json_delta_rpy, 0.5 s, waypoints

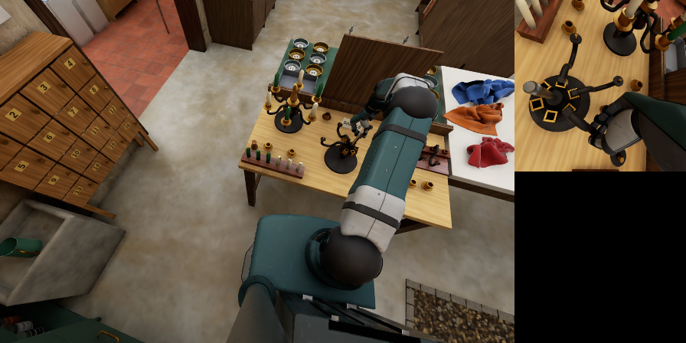R 632 -197 120, -36 -48 -80, 51 62 -60, 6, tips 15 35 124, 24 55 126, 6 57 125. Base. Camera 1 184 886, 43 8 -90, 17 -98 0

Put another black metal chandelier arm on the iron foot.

{"arm": {"position": {"x": 0.2, "y": 0.1, "z": -6.6}, "rotation": {"roll": 0.0, "pitch": 0.0, "yaw": -0.5}, "grip": 0.00, "thumb": {"thumb_x": 2.2, "thumb_y": 18.5, "thumb_z": -6.6}, "index": {"index_x": -2.6, "index_y": -10.9, "index_z": -4.2}, "middle": {"middle_x": -0.2, "middle_y": -7.1, "middle_z": -3.1}}, "base": {"forward": -0.1, "left": 0.0, "turn_left": 0.0}}
